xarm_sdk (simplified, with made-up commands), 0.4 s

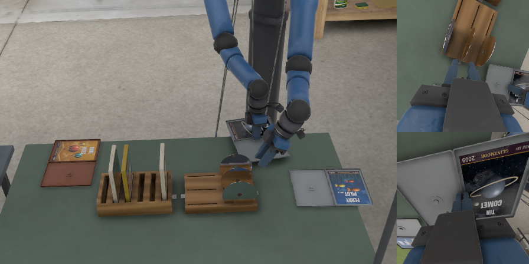R 432 190 43, 0 1 -100, -77 -64 -1, 5. L 687 314 168, 28 -40 -87, -76 -65 6, 26. Base. Camera 1883 748 1303, -68 -39 -63, -48 88 -2
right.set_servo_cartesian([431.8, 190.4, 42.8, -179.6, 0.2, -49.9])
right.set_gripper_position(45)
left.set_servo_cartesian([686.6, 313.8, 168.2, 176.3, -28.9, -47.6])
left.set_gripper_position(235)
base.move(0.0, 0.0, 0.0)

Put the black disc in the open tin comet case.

right.set_servo_cartesian([445.0, 169.1, 42.5, -180.0, -0.1, -32.9])
right.set_gripper_position(0)
left.set_servo_cartesian([703.4, 277.5, 135.0, 179.6, -29.9, -58.8])
